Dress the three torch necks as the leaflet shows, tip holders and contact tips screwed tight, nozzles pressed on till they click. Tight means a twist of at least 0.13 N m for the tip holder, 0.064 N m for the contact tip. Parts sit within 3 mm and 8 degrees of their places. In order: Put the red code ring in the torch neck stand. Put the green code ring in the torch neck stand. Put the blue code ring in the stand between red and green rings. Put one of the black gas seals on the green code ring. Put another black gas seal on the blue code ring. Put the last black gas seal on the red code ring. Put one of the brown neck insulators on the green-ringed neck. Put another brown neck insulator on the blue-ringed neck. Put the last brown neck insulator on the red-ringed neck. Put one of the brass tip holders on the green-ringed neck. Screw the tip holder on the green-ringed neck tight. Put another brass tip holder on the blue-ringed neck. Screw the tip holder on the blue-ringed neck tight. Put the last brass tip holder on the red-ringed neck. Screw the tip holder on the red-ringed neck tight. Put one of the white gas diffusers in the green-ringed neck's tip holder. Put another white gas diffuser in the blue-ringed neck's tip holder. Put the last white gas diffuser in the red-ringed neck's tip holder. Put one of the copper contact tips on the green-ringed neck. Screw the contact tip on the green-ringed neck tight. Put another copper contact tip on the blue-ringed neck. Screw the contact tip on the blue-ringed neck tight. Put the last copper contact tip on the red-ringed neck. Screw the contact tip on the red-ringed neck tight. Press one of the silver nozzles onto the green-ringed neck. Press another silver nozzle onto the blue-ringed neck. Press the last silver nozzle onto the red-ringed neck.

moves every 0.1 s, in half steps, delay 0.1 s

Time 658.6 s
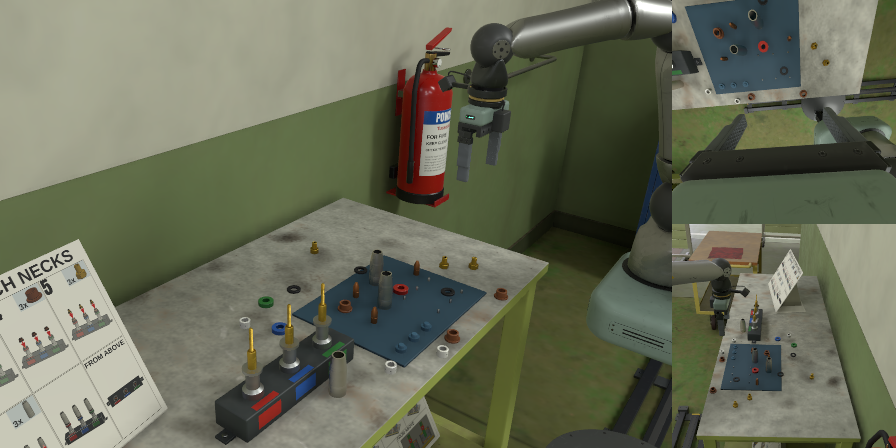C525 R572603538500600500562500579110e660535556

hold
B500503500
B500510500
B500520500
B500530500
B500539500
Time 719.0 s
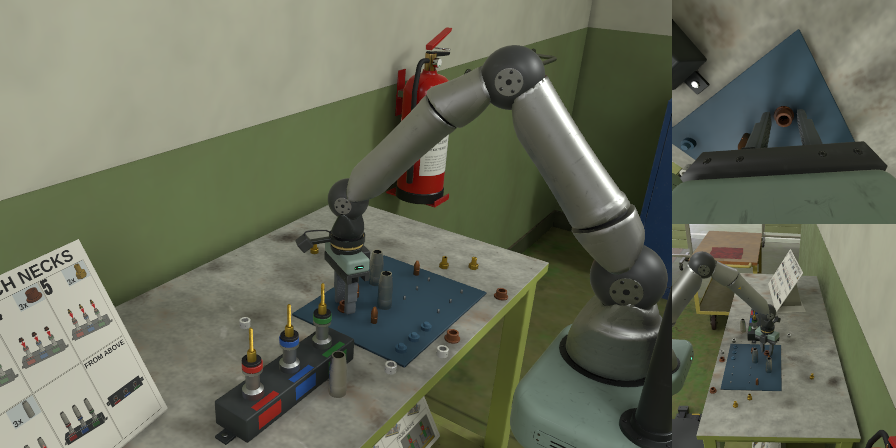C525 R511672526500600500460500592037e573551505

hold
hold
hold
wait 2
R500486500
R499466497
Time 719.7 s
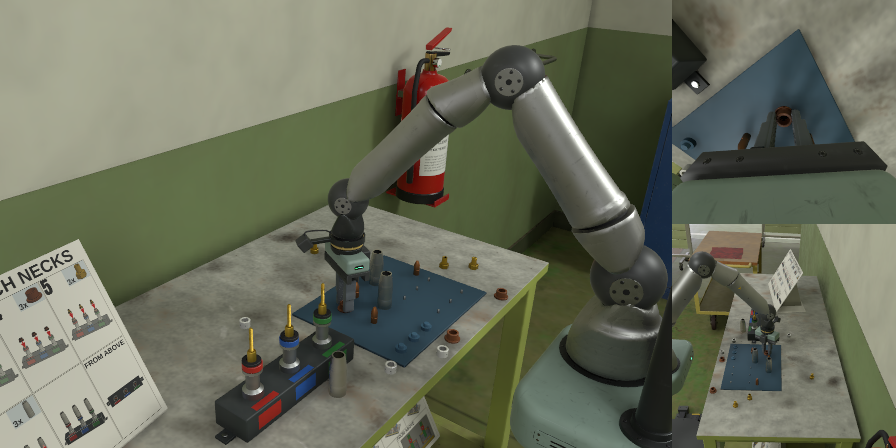C525 R511671526500600500460500592022e573551505

R499438491
R496418482
R492412468
R488418454
R484426440
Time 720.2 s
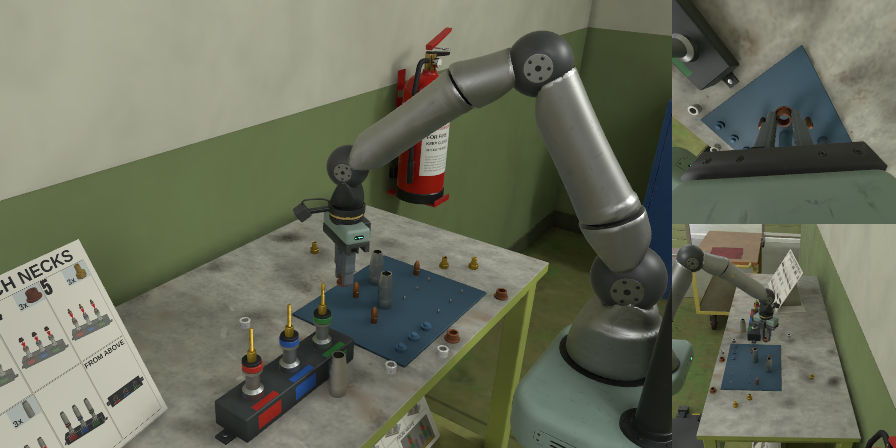C525 R510652520500600500460500592022e582544500

R483434431500502500500
R481446424
R479454417
R478456415498502499500
R479456417
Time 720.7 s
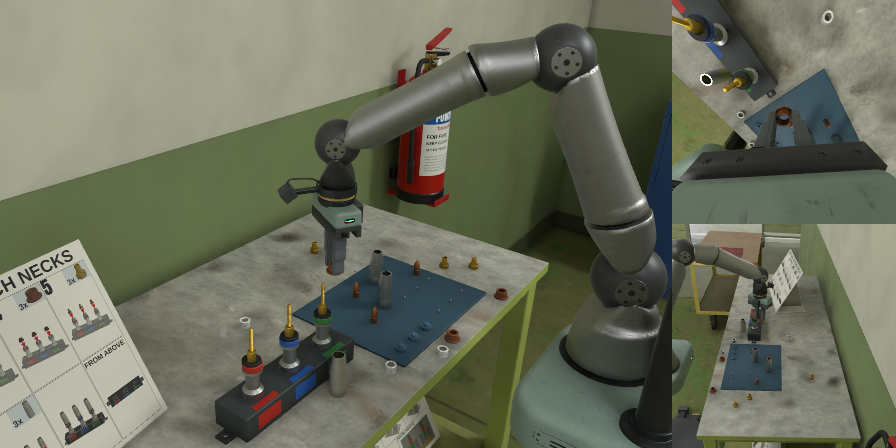C525 R504636500500600500461500592022e587540492

R481462424500502500500
R484470434
R489492456
R494512479
R498514493
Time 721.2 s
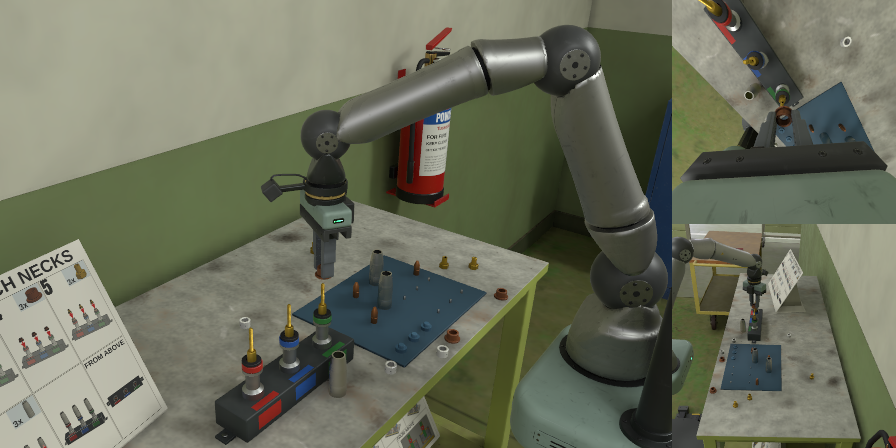C525 R500629483500600500462500593022e586540487

hold
hold
hold
R500510500
R500524500
R497542501
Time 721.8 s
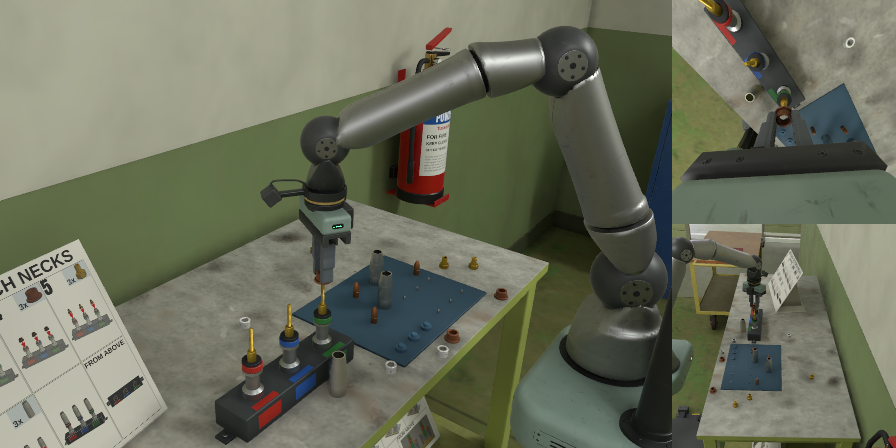C525 R500631482500600500462500592022e585541487

R499552502
R500548500
R500536500
R500528500
R500522500
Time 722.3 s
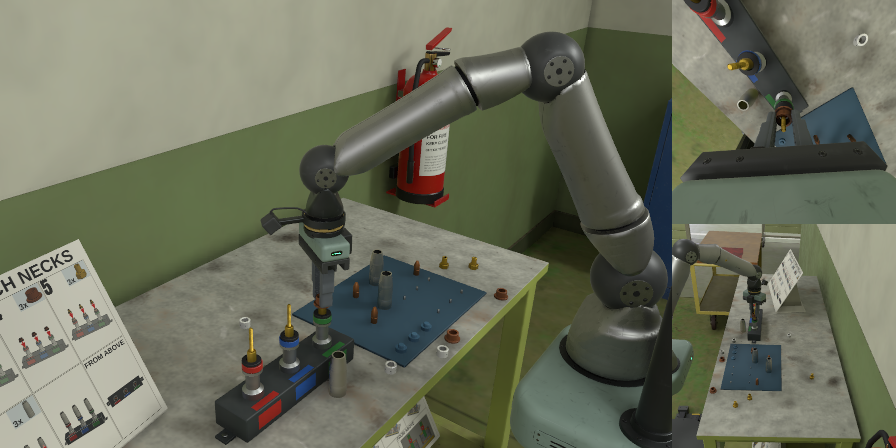C525 R500643482500600500462500592022e581543487

R500512500
hold
hold
R500500500500500500515
hold
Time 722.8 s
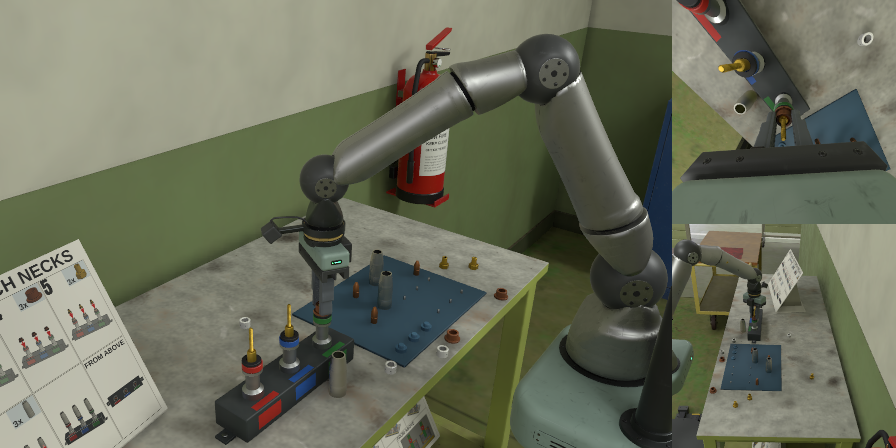C525 R500646482500600500462500592022e579544487

hold
hold
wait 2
R506490502500502500500
R517484506501506498500
R542496514501514496500
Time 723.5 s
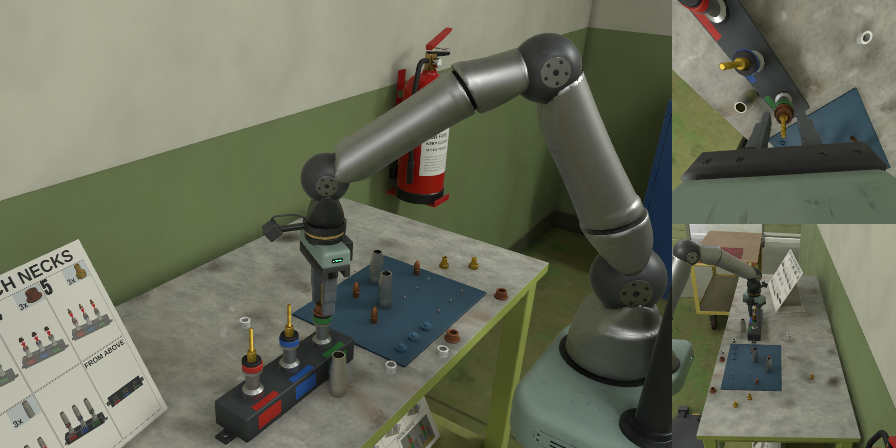C525 R501644483500600500463500593037e580543487

R566516524502522494500
R582526532502528494500
R589532532502530494500
R591532530501530492500
R592532533501530492500
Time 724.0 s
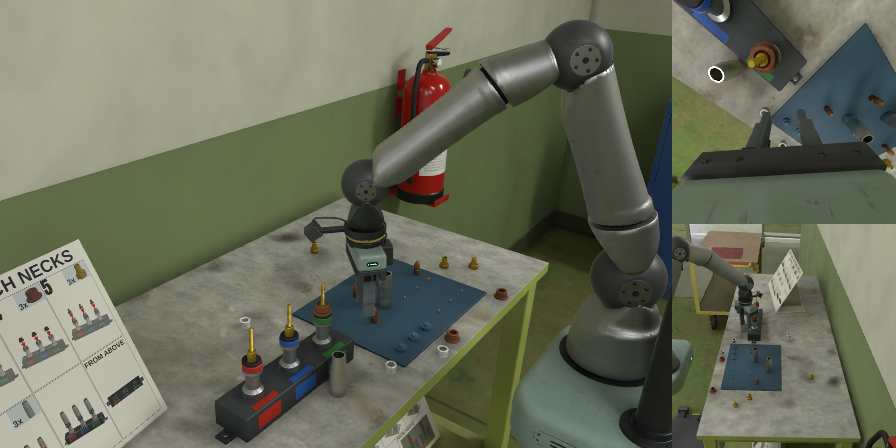C525 R521650490505600501486500599037e590539487

R592532533501530492500
R591532530499530491500
R591532530499530491500
R591532530501530492500
R587532529499530491500
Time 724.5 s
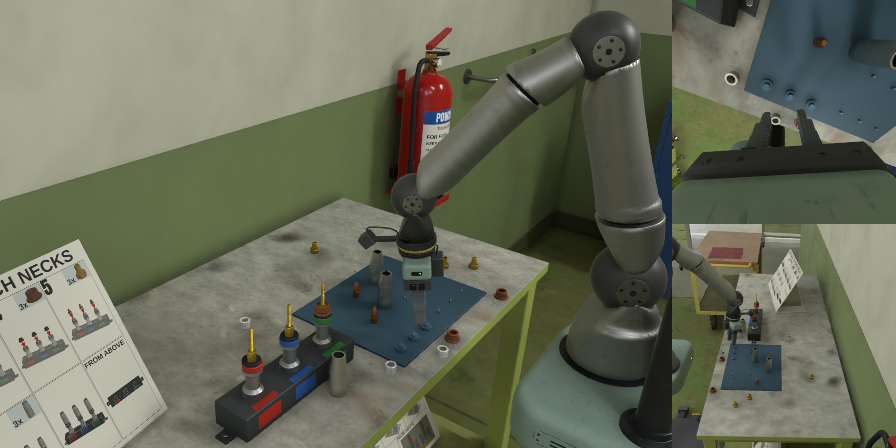C525 R547659499513599498516500599037e600535488

R580532527498526493500
R554532520499518496500
R525530508501508498500
R508518503
hold
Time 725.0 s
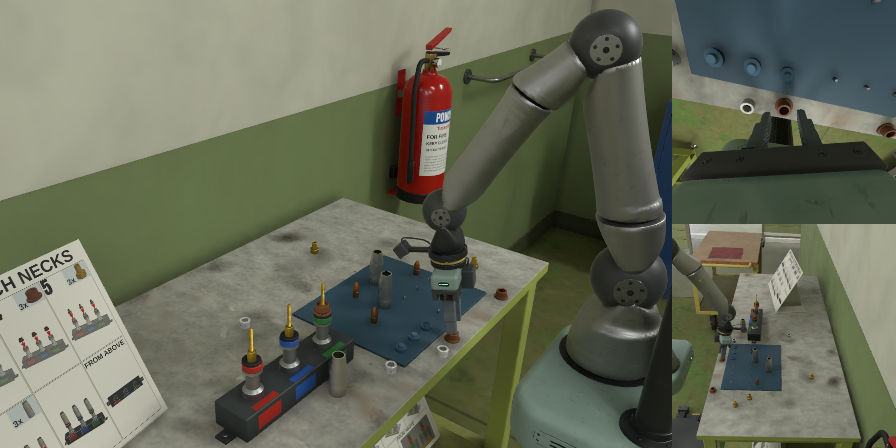C525 R562668504516599494532500595037e601535490

R500500500500500500500
hold
hold
hold
R497510501
R497518501
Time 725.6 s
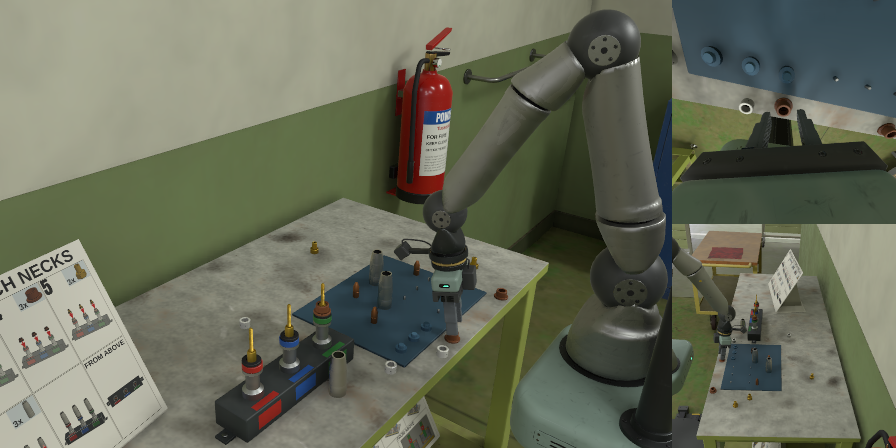C525 R562668504516598495532500595037e601535490

R500522500
R500520500
R498512499
hold
R500500500
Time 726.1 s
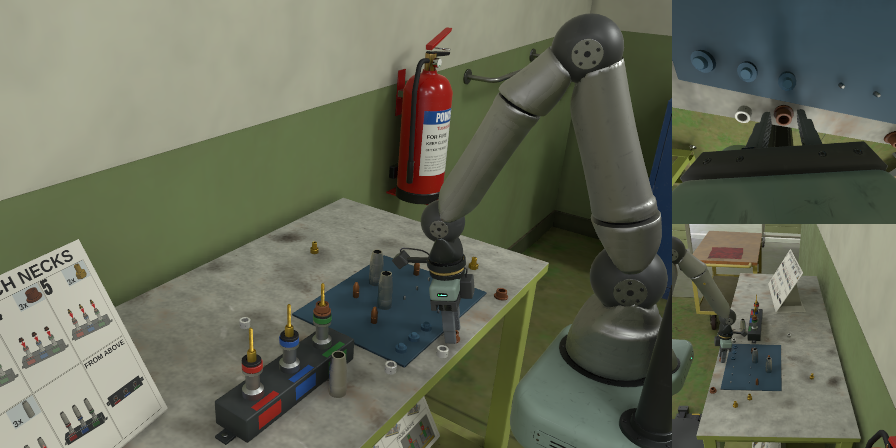C525 R562673504517598494532500595037e596537492

R500500500500500500464
hold
hold
hold
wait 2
R500484500
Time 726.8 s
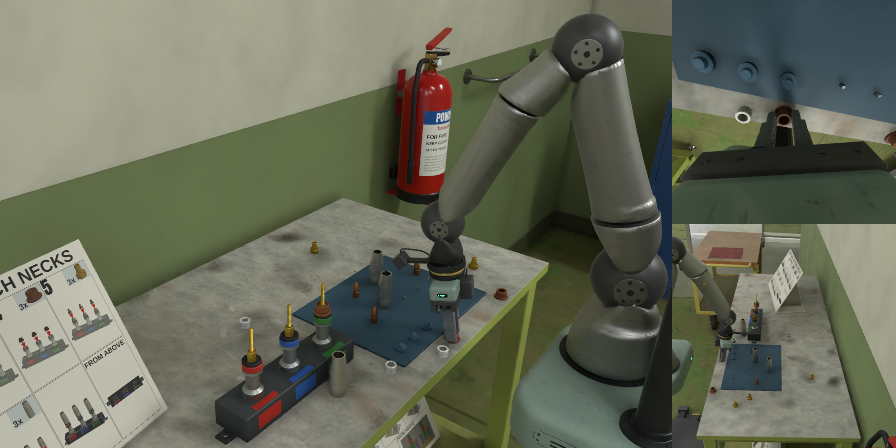C525 R562673504516598495532500595022e596537492

R496464499
R476440496
R453422491
R437424479
R433434467500498500500
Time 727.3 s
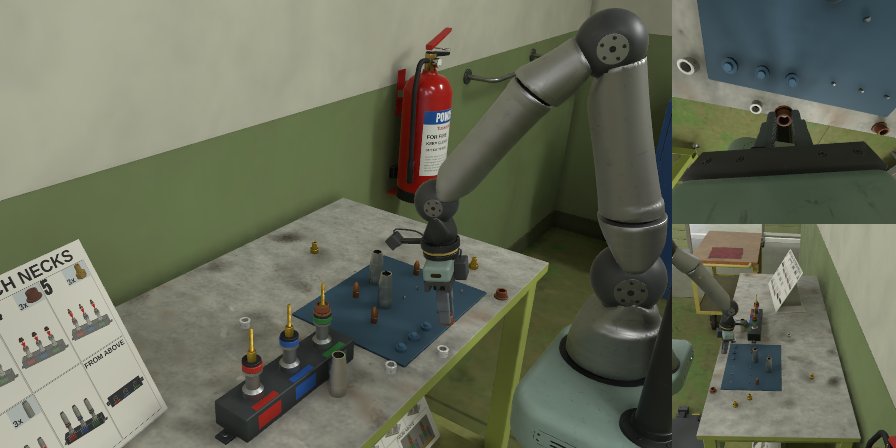C525 R556660503516599495532500595022e604534489

R435448460
R439458454
R431464454498498499500
R422464455
R418462456500498500500
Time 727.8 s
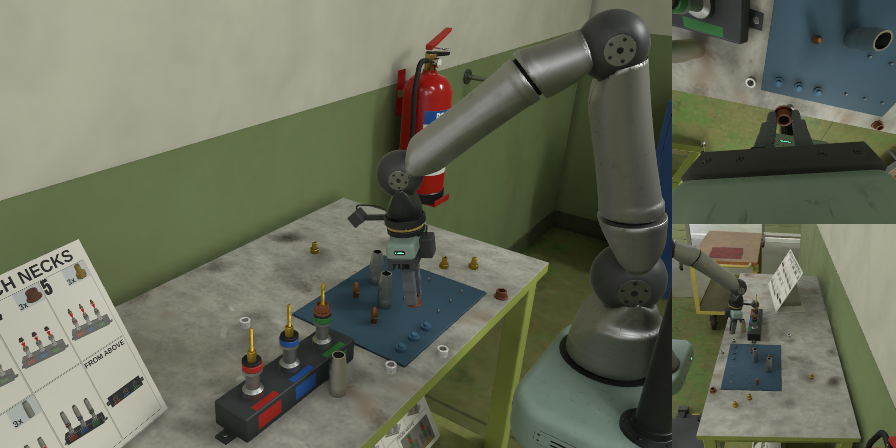C525 R538646492517598495531500595022e601535486

R417462458
R417464458500498500500
R417464458e446522486
R417464458499498502500
R417464458499498502500
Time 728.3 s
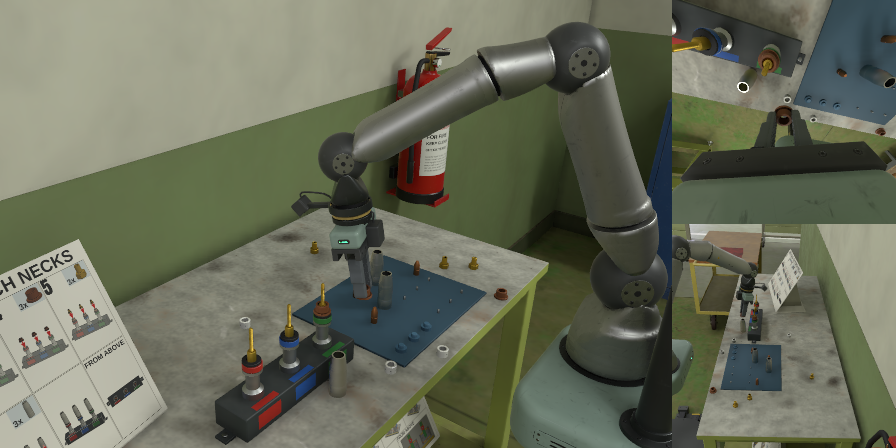C525 R515635480517598495529500596022e587540484

R417464458
R417466458500498500500
R427478461
R441494470
R462514481
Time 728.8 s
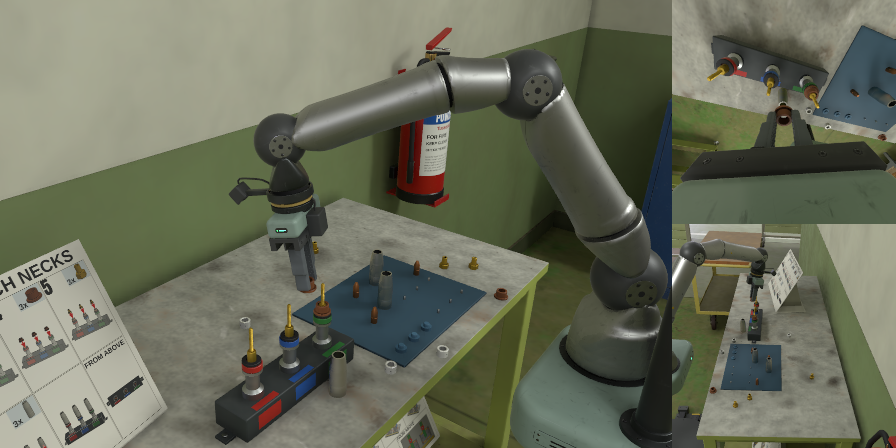C525 R492626468517598495528500596022e570549481

R484528492
R496520499
hold
hold
R500512500
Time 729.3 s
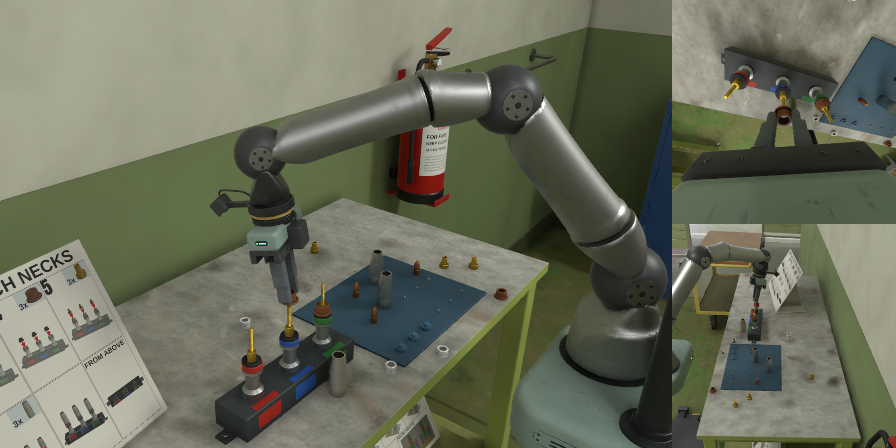C525 R487630466517598495528500596022e565553480

R498526499
R498540499
R500550500
R500548500
R499536502
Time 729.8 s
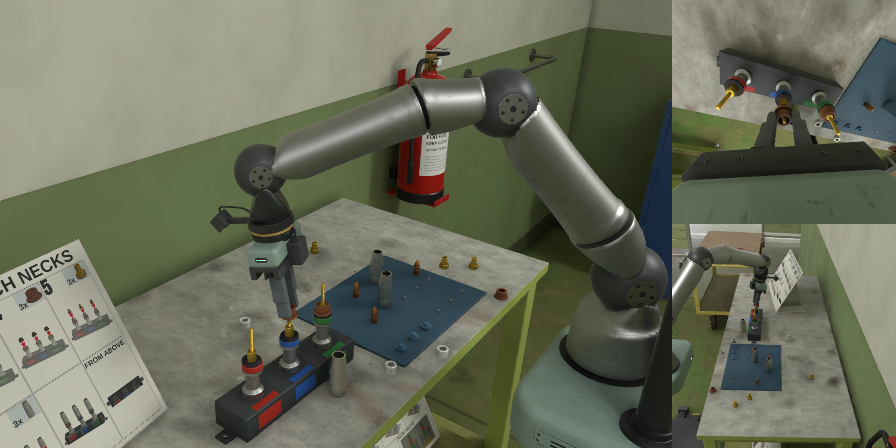C525 R487638465517598495528500596022e563555480

R500528500
R500524500
R500514500
hold
hold
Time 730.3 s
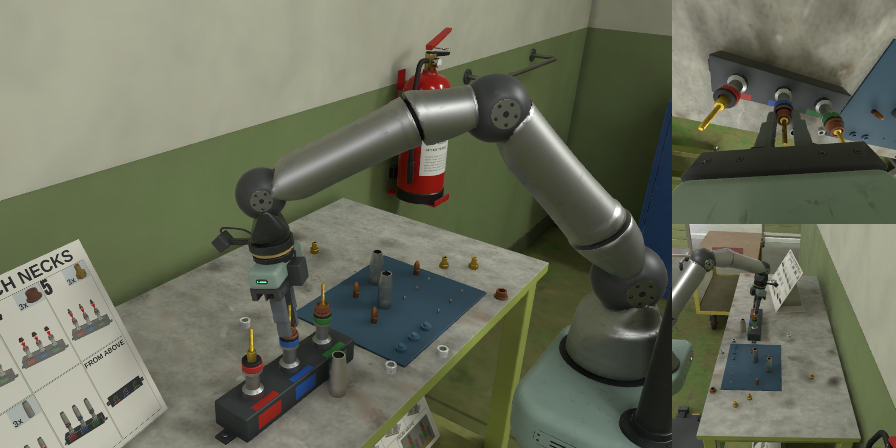C525 R487645466517598495528500596022e562557480

R500500500500498500515
hold
R500500500500500500500
hold
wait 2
R500482500
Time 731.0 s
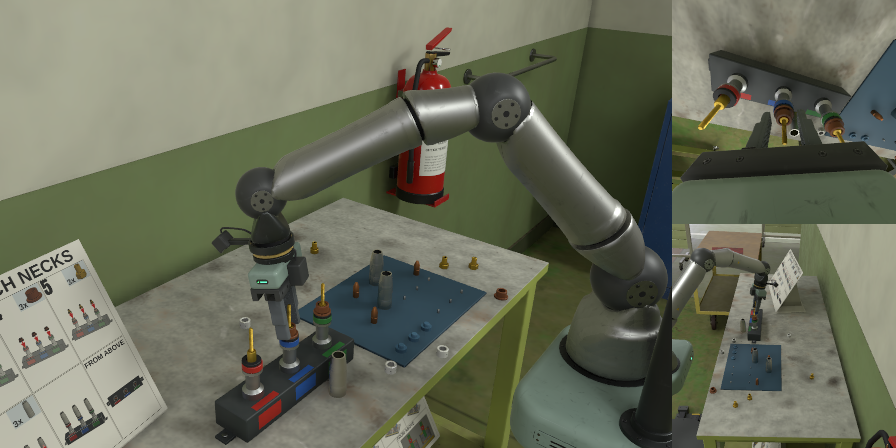C525 R487645466517598495527500596037e562557480

R502462501
R507434504500502500500
R517414512
R537418527500506500500
R556434542500508500500
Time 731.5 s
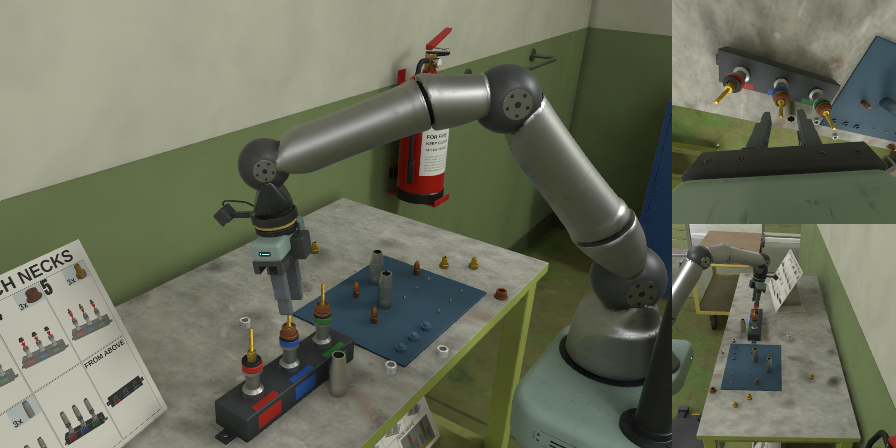C525 R489632467516599495528500596037e567552480

R571468551500510500500
R578498558501512498500
R580520558501512498500
R580530558500512500500
R580534558500512500500
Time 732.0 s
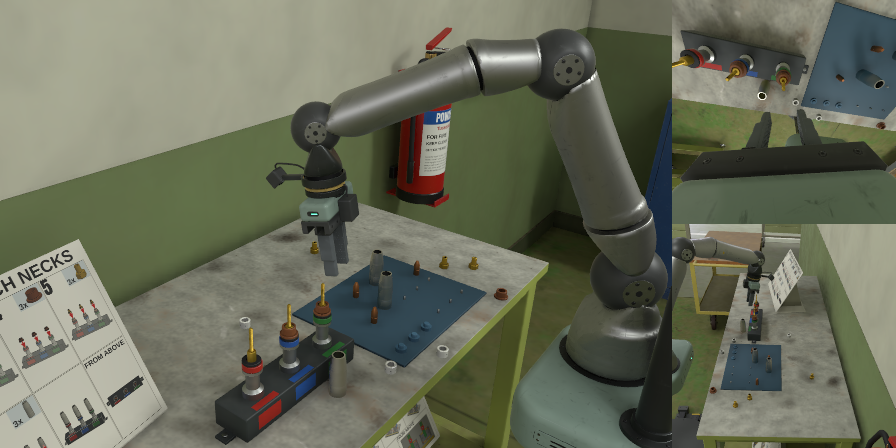C525 R508625481516599494538500593037e585541485

R578534558501512498500
R578536556501512498500
R580536558500512500500
R575534559500510500500
R568534561500510500500
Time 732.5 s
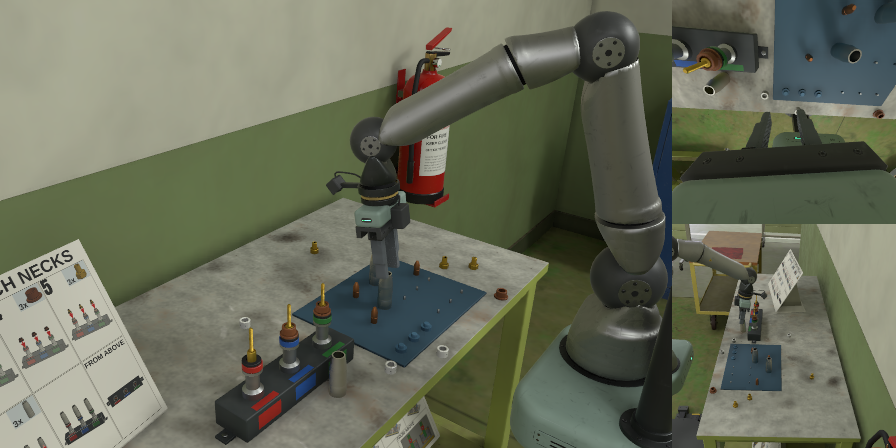C525 R531635497515599492548500588037e600535487

R559536564501512498500
R553536568501512498500
R554536571500512500500
R561534571500512500500
R568534569500512500500
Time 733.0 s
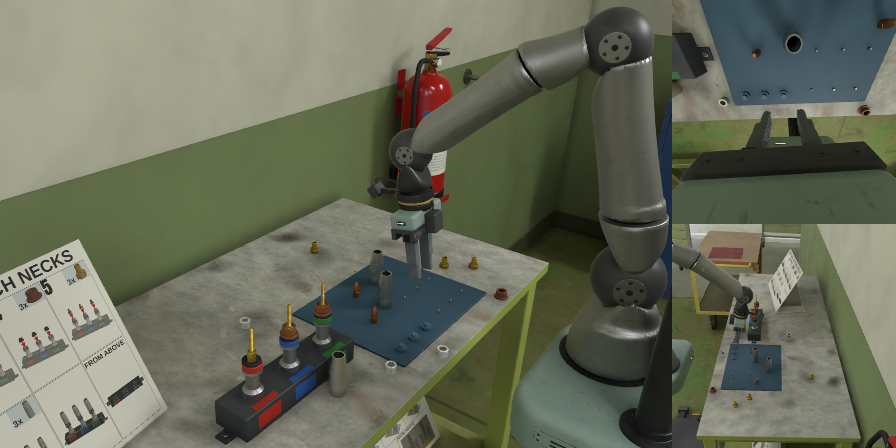C525 R548645515514598490558500582037e605534490

R575536567502512501500
R584536564503512499500
R590536559501510498500
R597536551500510500500
R601534544500512500500
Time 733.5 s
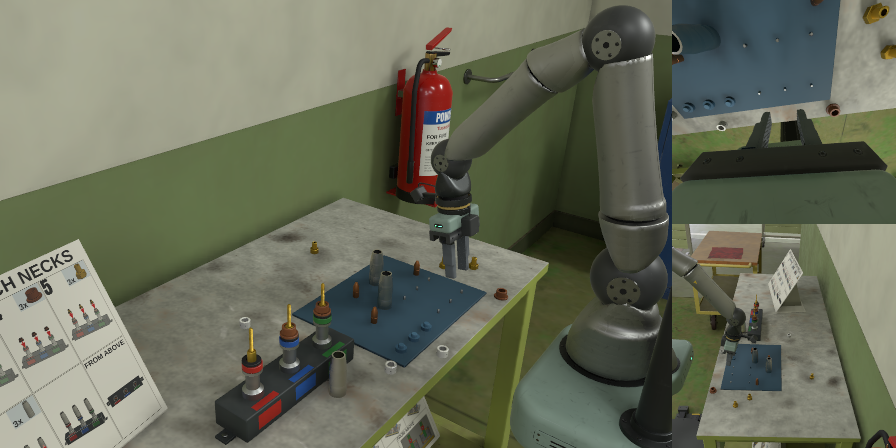C525 R569655534513598488567500575037e608534495

R598534535501512498500
R588536527501510498500
R559536520502506501500
R528532511502504501500
R507518504501502498500
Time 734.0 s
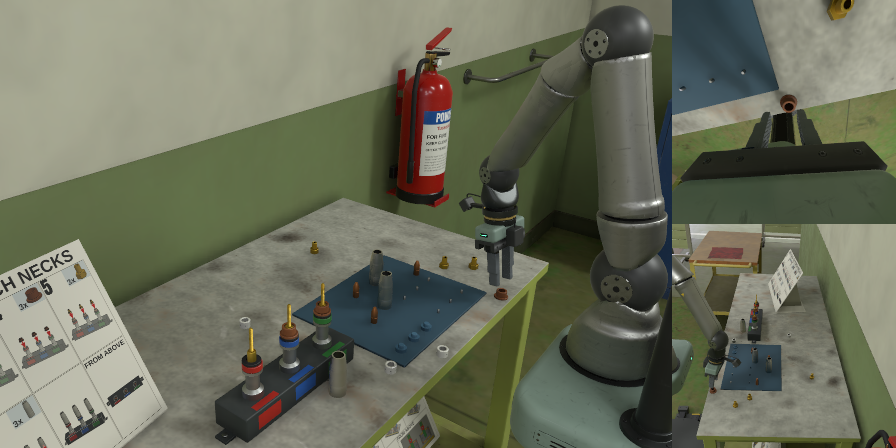C525 R594665543511599487573501568037e609535501

hold
R500500500
hold
R500502500
R499510502
R499518502
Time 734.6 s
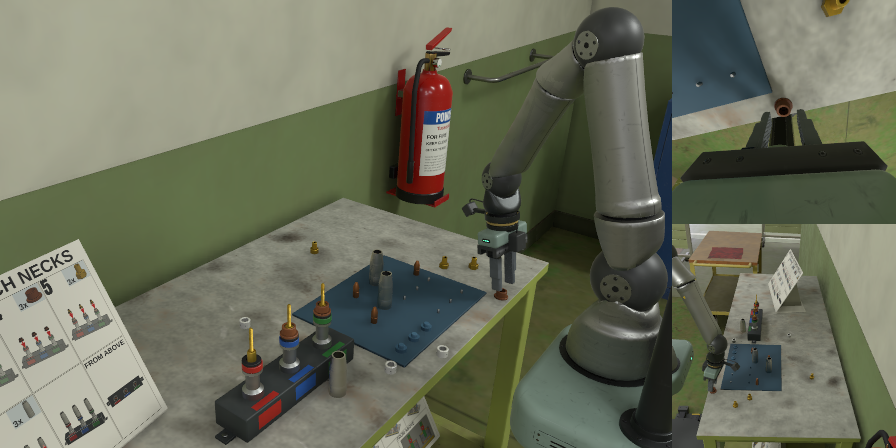C525 R595668543512598487574500567037e608536503

R498522499
R498520499
R500512500
R500504500
hold
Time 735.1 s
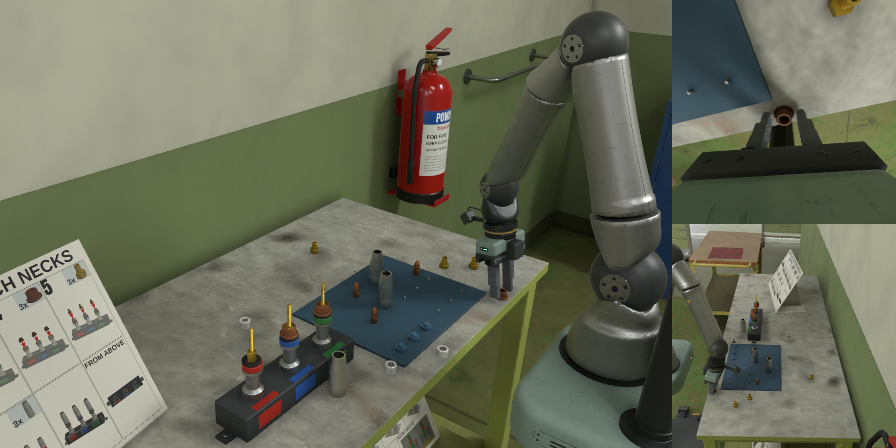C525 R594673543512598487574500567037e604537507

hold
R500500500500500500464
hold
hold
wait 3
R495486496
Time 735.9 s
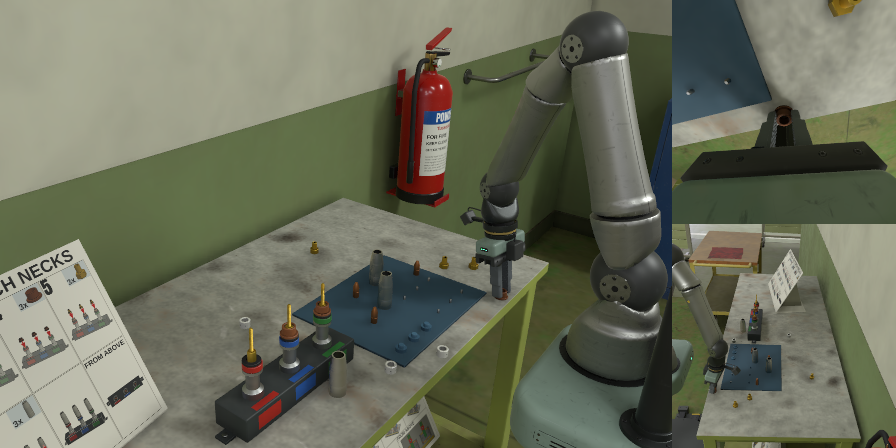C525 R594673543512598487574500567021e604538507

R485470489
R462464468
R438468452
R423468445
R415468446
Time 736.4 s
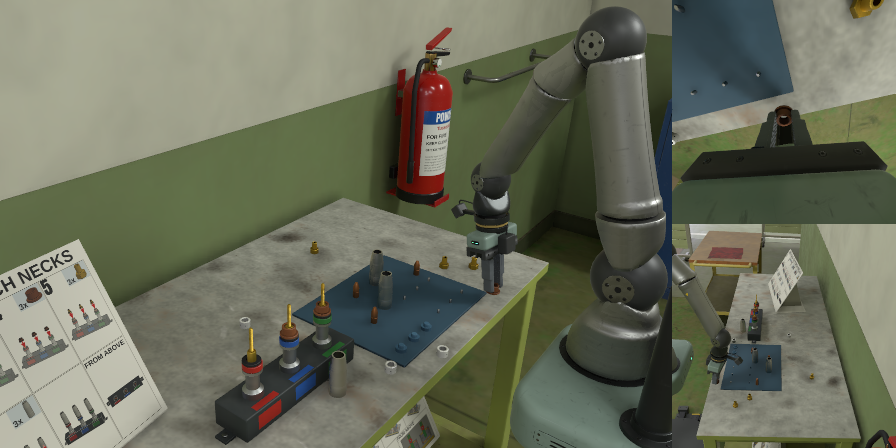C525 R586666537512598487574500567021e608535499

R410468447
R408468446
R413466444
R420468437
R425468433
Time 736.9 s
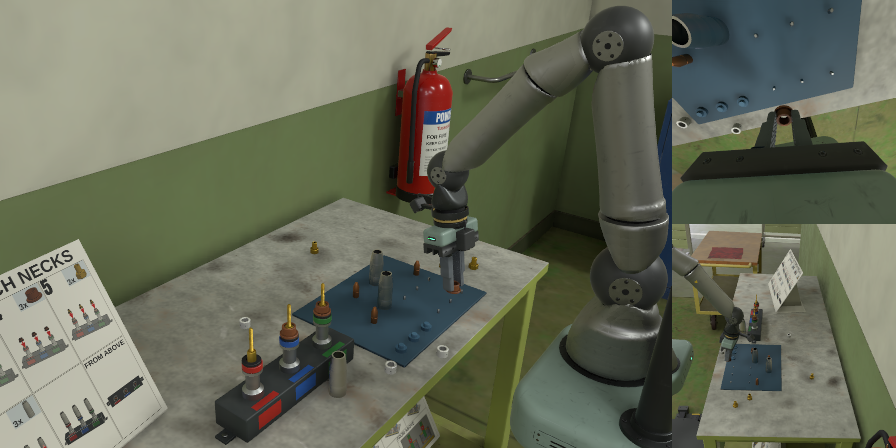C525 R562657522512598487574499567021e606534493

R430468432
R436468432
R436468432
R431468435
R425468439
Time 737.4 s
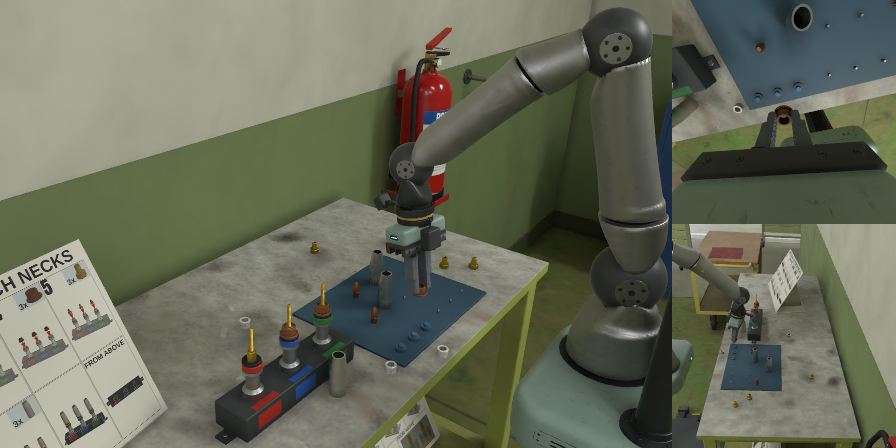C525 R542647503512598487574500567021e604534489

R421466440
R422468438
R422468438e457514484
R423468439e454516480
R423468439
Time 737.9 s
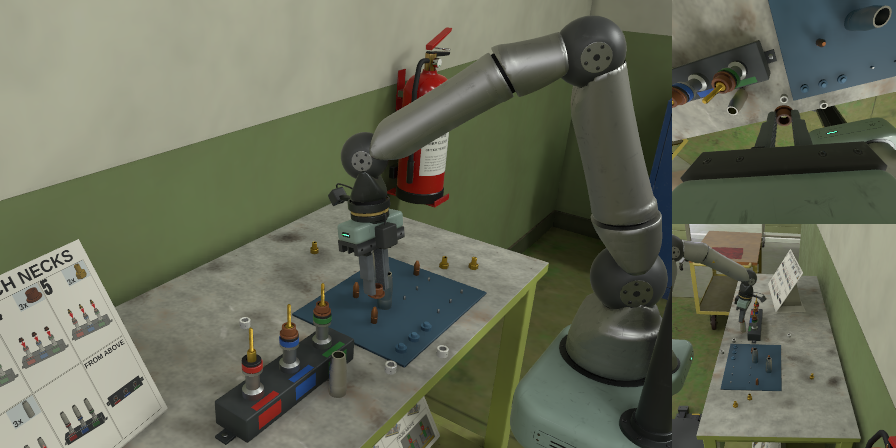C525 R521638486512598487574500567021e593537486

R423468441
R421468440
R422468438
R422468438
R423468439
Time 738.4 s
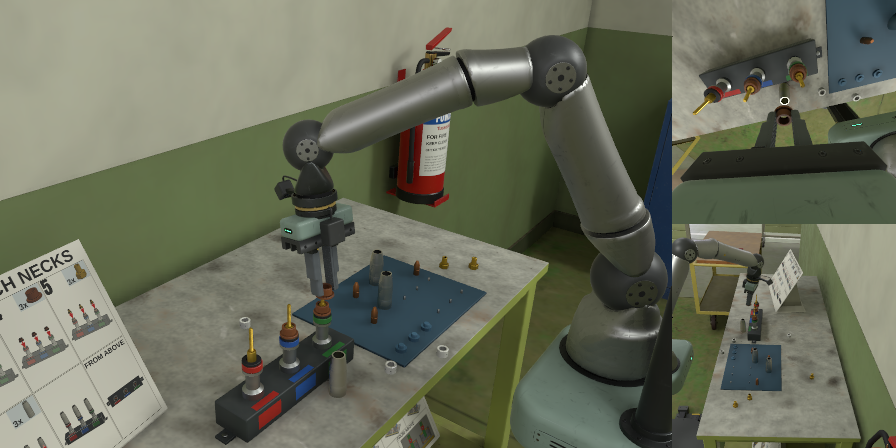C525 R499629468512598487574500567021e578544481

R423470439
R423474441
R433498448
R446526459
R468538475
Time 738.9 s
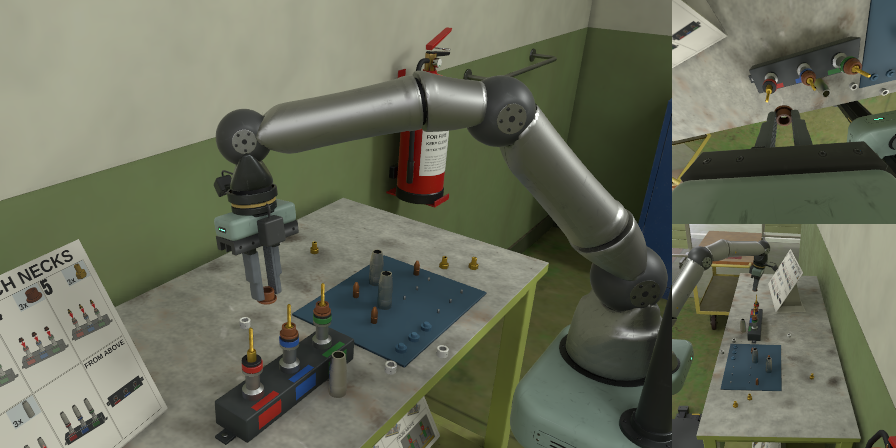C525 R478622452512598487574499567021e560558474

R489538490
R498522499
hold
hold
hold
